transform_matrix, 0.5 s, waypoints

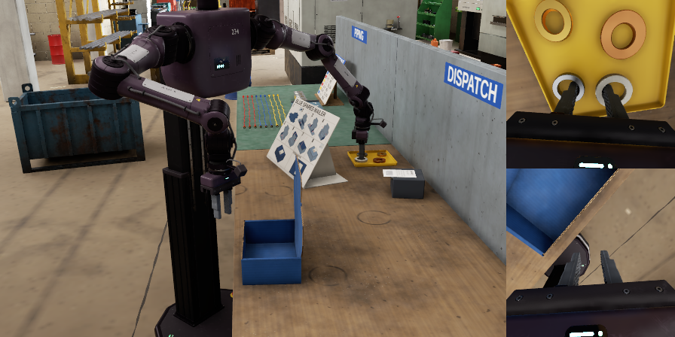R 381 -300 152, 0 0 -100, 0 -100 0, 30. L 232 712 17, 0 0 -100, 45 -89 0, 40. Base. Camera 1356 -1234 759, -64 70 -34, 75 66 -4
right matrix: 1.000 0.001 0.002 0.381 0.001 -1.000 -0.002 -0.300 0.002 0.002 -1.000 0.152; gripper: 0.030
left matrix: 0.893 0.451 0.003 0.232 0.451 -0.893 0.001 0.712 0.003 0.000 -1.000 0.017; gripper: 0.040
base: 0.000 0.000 0.000

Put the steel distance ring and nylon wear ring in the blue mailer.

right matrix: 1.000 0.001 0.002 0.381 0.001 -1.000 -0.001 -0.300 0.002 0.001 -1.000 0.152
left matrix: 0.893 0.451 0.002 0.232 0.451 -0.893 0.000 0.712 0.002 0.001 -1.000 0.019; gripper: 0.000
